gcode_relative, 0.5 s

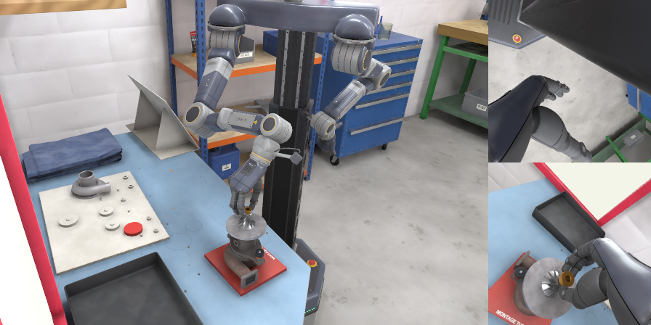R 529 21 206, 0 0 -100, 87 -49 0, 19, tips 13 29 124, 24 64 125, 7 63 125, -10 43 56, -22 42 51. L -147 185 149, -91 39 -14, -2 29 96, 96, tips 15 12 123, 21 -106 124, 4 -106 125, -13 -107 122, -28 -104 102. Base. Camera 1377 268 869, -83 -25 -50, -31 95 3

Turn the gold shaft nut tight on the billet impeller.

T1 G91 G1 X-0.1 Y0.5 Z-0.1 A0.0 B0.3 C42.9 S24.1
T1 M100 (thumb) -0.7 -3.6 0.3
T1 M100 (index) 0.1 2.3 0.0
T1 M100 (middle) 0.0 2.8 0.2
T2 G91 G1 X0.1 Y0.1 Z0.0
